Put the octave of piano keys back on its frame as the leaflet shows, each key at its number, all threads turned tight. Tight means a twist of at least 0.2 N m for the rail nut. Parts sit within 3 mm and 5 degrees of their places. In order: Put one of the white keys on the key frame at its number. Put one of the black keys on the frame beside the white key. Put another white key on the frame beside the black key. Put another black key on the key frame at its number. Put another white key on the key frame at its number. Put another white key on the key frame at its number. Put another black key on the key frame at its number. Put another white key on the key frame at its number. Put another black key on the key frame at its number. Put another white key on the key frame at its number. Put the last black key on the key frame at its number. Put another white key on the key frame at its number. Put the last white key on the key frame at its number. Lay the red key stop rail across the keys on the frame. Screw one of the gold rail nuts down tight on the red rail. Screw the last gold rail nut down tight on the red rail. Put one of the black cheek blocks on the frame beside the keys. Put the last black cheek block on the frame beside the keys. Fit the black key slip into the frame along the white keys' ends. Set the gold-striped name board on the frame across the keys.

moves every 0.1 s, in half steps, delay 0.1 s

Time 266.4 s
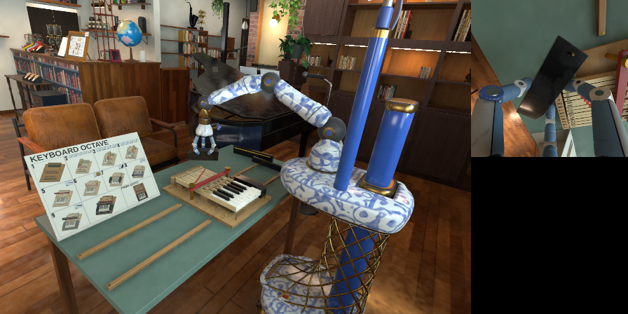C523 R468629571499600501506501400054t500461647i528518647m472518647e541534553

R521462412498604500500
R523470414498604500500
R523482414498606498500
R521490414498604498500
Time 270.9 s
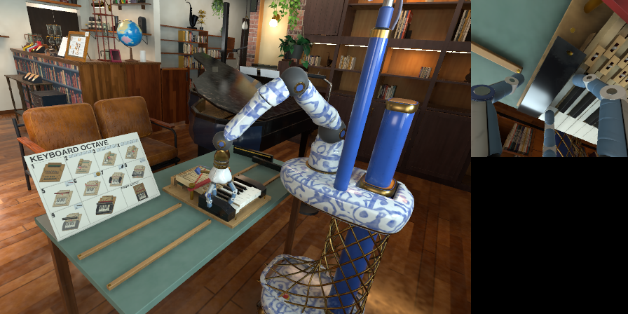C523 R493646483499600500561501579084t500448646i543525646m459524646e549525481

Ri486500501
Rt500501500i486499500m502499500
Ri486496500
R502500500i492494500
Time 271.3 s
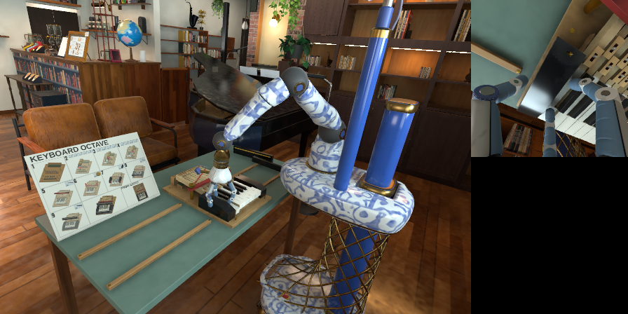C523 R493646483499600500561501580071t500453647i532525647m463523647e549525481

Ri500493500
Ri510495499
R500498500i514498499
R500486500i514500499
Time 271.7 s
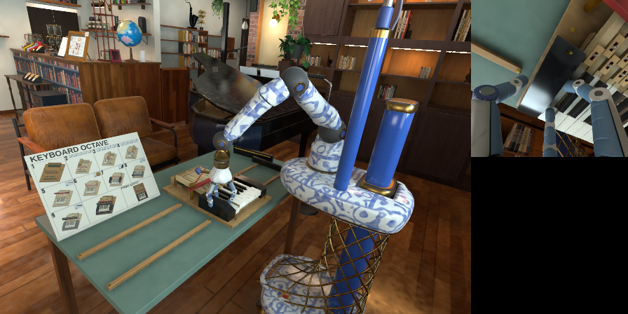C523 R493646483499600500561501579065t500453647i528518647m464522647e549525481

R500470500i513504499
R501446504500498500500i509508499
R504426515500492500500i499505501m499500500
R518438547500470500500i495501501
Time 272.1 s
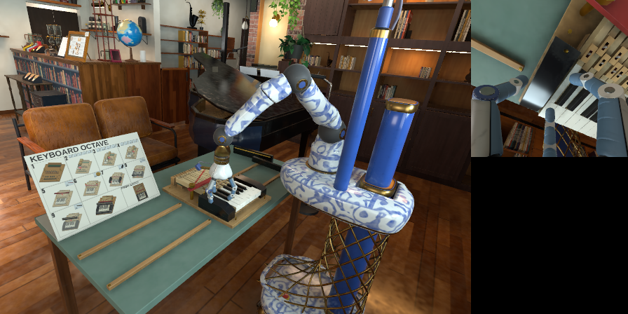C523 R493640483499600500560501580075t500453647i543521645m464522647e552521482

R530460580502448500500i494498501
R538482601502436498500
R540494604500432498500i498499500m499499500
R542502604500430498500
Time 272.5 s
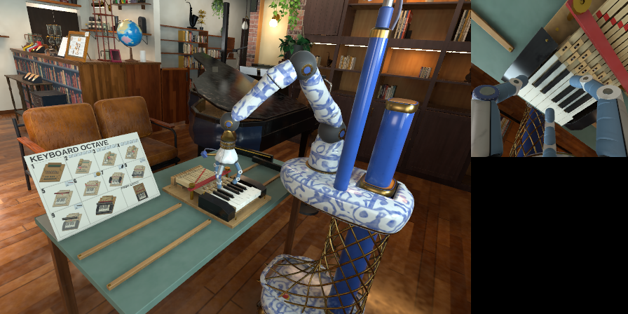C523 R499630497499600499532501595073t500453647i539522646m463522647e557511493

R546504604502430498500
R550506603502430498500
R552508599502430498500
R554512599500430498500
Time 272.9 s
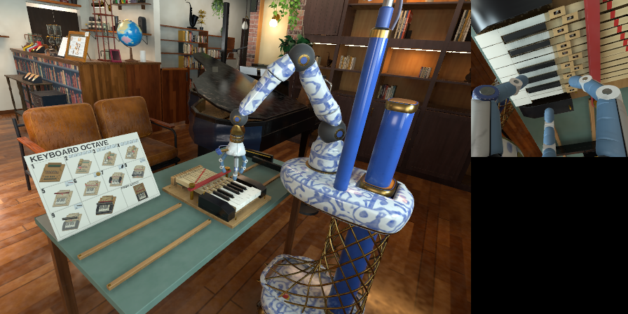C523 R508631519499600499482501598073t500453647i538522646m463521647e559506509

R556514598500430498500
R559512596502430498500
R563512592502428498500
R568514589500428498500
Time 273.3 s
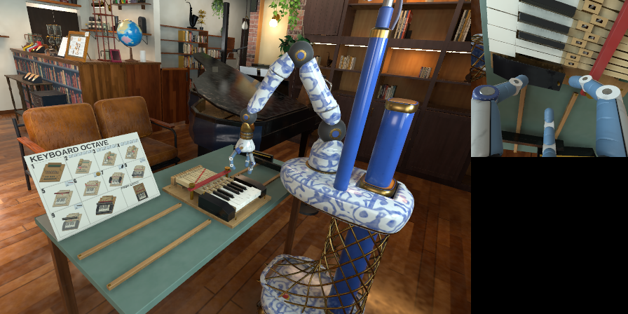C523 R520634539500600499436500576073t500453647i538522646m463521647e562503524

R572514587500428500500
R576512584502430500500
R579512578502430498500
R581514577502430498500
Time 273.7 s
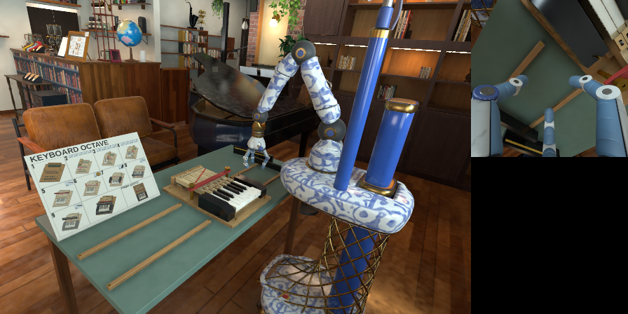C523 R535637557499600499406500534073t500453647i538522646m463521647e568502539

R583514577502430498500
R588512573502430498500
R590512570500430498500
R592512568500430498500
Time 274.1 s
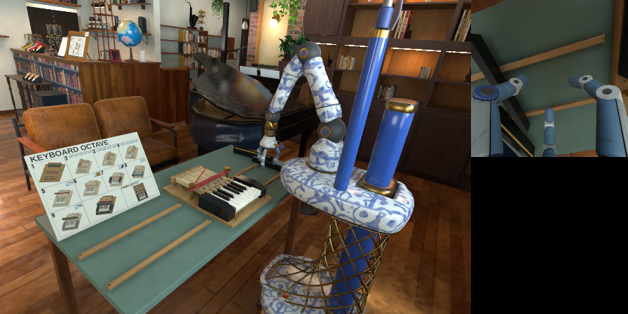C523 R553640573500600500401500483073t500453647i538522646m463521647e578503552

R591512566502432500500
R585512559502438500500
R578510554502446498500
R558506539502460498500
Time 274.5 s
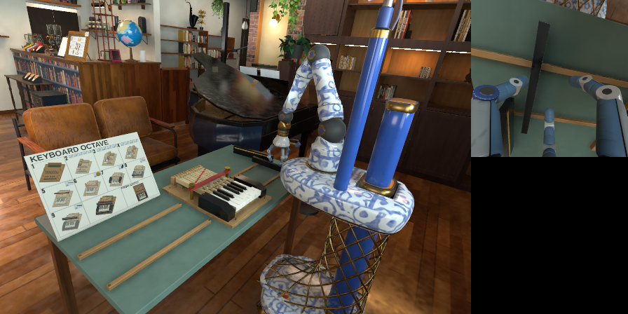C523 R572642586499600499421499438073t500453647i538522646m463521647e593505564

R536504523502474498500
R515502510
R503500504
R500498502500500500500
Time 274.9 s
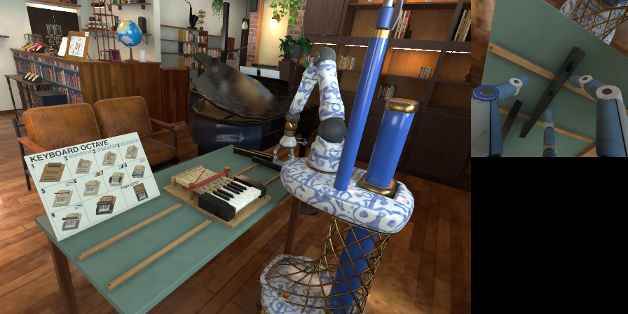C523 R580643592500600500436500423073t500453647i538522646m463521647e599506567

hold
R500500500
Rt500511500i511506500m490506500
Rt500512503m489507500
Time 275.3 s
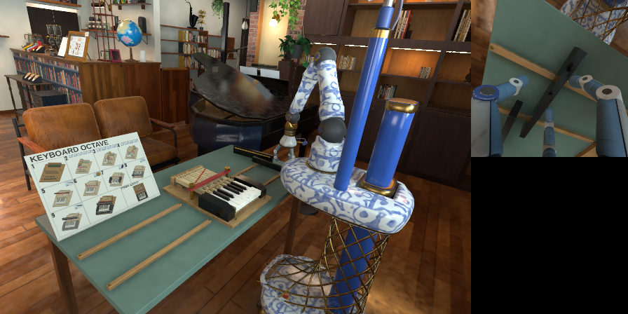C523 R580643592500600500436500423073t500453647i538522646m463521647e600506567

Rt500512503
Rt500513502
Rt500517499
Rt500519497
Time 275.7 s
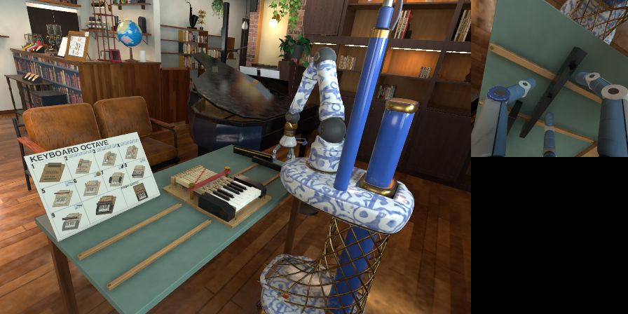C523 R580643592500600500436500423079t500468650i548527647m452527647e599506567

hold
hold
hold
hold
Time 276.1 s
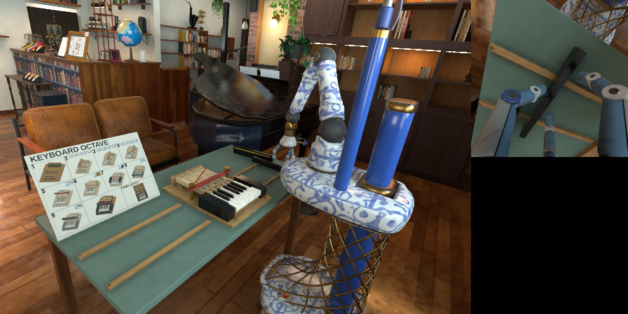C523 R580643592500600500436500423067t500486647i549528646m452528647e599506567

R494508497
R488518497
R484530498
R482538498
R486534500
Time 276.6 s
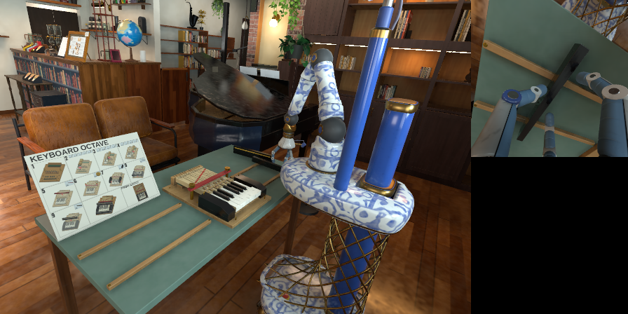C523 R578647591500600500436500423067t500486647i549528646m452528647e596508570

R492524501
R498512502
hold
hold
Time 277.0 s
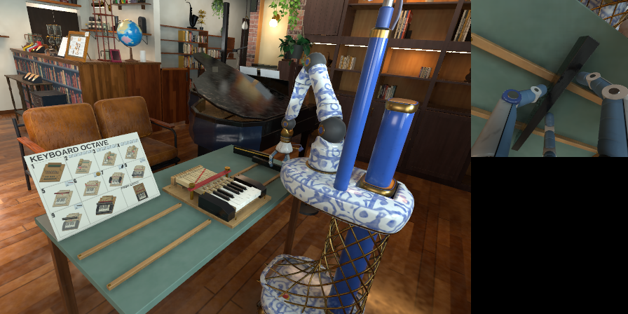C523 R576653592500600500436500423067t500486647i549528646m452528647e591512574

hold
Rt500509498i487493500m512493500
R500500500
hold
Rt500506498i494496500m507496499
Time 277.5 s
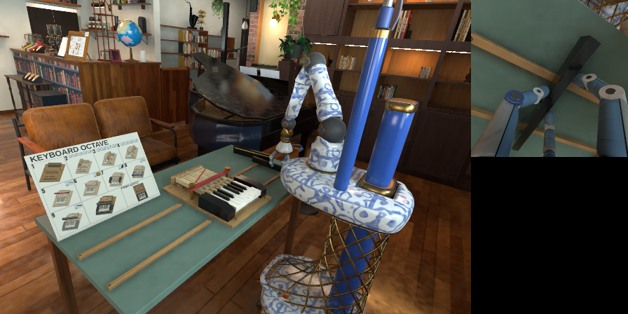C523 R576653592500600500436500423052t500492646i540523647m459524647e591512574

Rt500508497i493494500m508493498
Rt500511495i492492499m510491497
Rt500512494i492491498m509489497
Rt500513494i493489498m508488498
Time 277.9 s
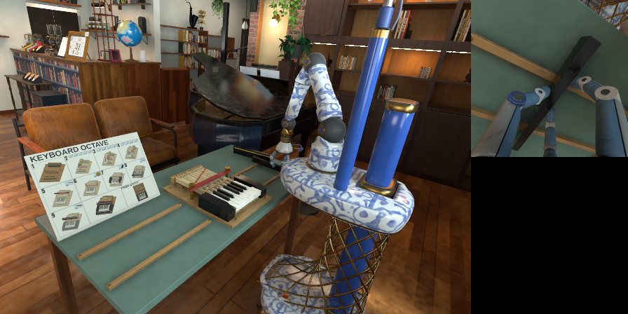C523 R576653592500600500436500423044t500493646i535522647m465523646e591512574

Rt500514492i494488497m506486498
hold
hold
R500486500
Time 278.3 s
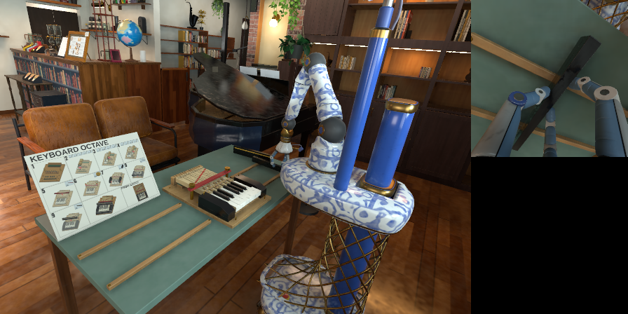C523 R576652592500600500436500423042t500493646i534522647m466522646e591512574

R496470498500498498500
R479450487500490498500
R457438473500480500500e503460446
R435446454500470500500
